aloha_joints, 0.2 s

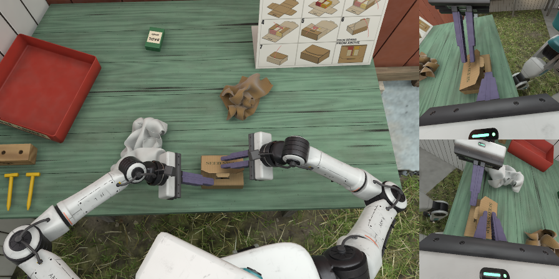R joints 33 50 -34 129 -108 73 -21, 419 -100 92, 28 59 -76, 95 -27 15, 12. L joints 76 39 -94 104 -61 45 -59, 382 -35 60, -18 -75 -63, -97 25 -1, 0. Torso joints 293. Base. Camera 121 32 1144, 34 -9 -94, -27 -96 0
[1.334, 0.687, -1.642, 1.822, -1.071, 0.777, -1.037, 0.00, 0.578, 0.880, -0.596, 2.245, -1.879, 1.281, -0.361, 0.09, 0.293, 0.000, 0.000, 0.000]

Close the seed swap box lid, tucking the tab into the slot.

[1.331, 0.680, -1.656, 1.814, -1.085, 0.776, -1.031, 0.00, 0.522, 0.873, -0.589, 2.257, -1.937, 1.260, -0.381, 0.09, 0.294, 0.000, 0.000, 0.000]
